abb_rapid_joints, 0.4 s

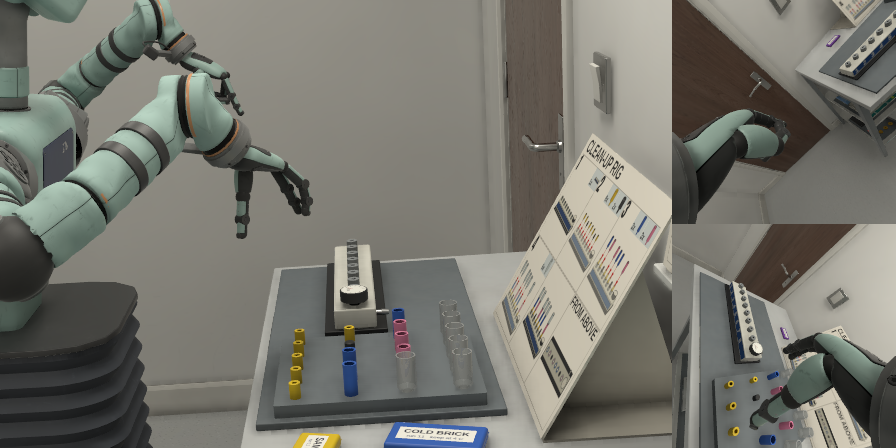R joints 42 80 -8 125 114 -86 36, 440 -249 213, 10 3 -99, 75 65 10, 81, tips 13 -10 103, 20 89 104, 6 90 105. L joints -33 81 78 131 130 -107 61, 299 419 256, 0 0 -100, -100 0 0, 0, tips 28 -66 79, 24 -89 104, 5 -34 53. Torso joints 238. Base. Camera 549 -1659 576, -2 97 -26, 100 0 -7
T_ROB_R: MoveAbsJ [42.4,80.2,-7.6,125.1,114.4,-86.3,36.4], vmax, fine, tool0;
T_ROB_R: g_MoveTo 80.6;
T_ROB_R: Set_thumb [12.7,-10.4,103.3];
T_ROB_R: Set_index [19.8,88.9,104.3];
T_ROB_R: Set_middle [5.5,89.6,105.3];
T_ROB_L: MoveAbsJ [-33.4,80.6,77.8,131.3,130.5,-106.8,61.2], vmax, fine, tool0;
T_ROB_L: g_MoveTo 0.0;
T_ROB_L: Set_thumb [27.7,-65.7,79.5];
T_ROB_L: Set_index [23.7,-88.9,104.3];
T_ROB_L: Set_middle [4.5,-33.6,53.5];
Set_torso [238.3];
Set_base [0.0,0.0,0.0];

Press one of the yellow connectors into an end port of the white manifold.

T_ROB_R: MoveAbsJ [42.0,79.6,-6.9,124.8,117.1,-88.6,38.6], vmax, fine, tool0;
T_ROB_R: Set_thumb [12.6,-10.3,103.3];
T_ROB_L: MoveAbsJ [-33.4,80.6,77.7,131.3,130.4,-106.8,61.2], vmax, fine, tool0;
T_ROB_L: Set_thumb [27.8,-66.4,79.3];
T_ROB_L: Set_index [23.9,-92.5,102.3];
T_ROB_L: Set_middle [4.5,-34.1,53.2];
